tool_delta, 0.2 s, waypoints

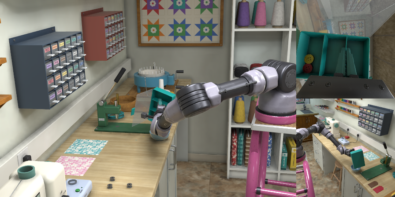R 42 597 1877, 1 -19 98, 18 -97 -19, 1. Camera 801, -1 29 96, 100 3 0

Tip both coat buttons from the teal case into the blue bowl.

R511496496494501489499
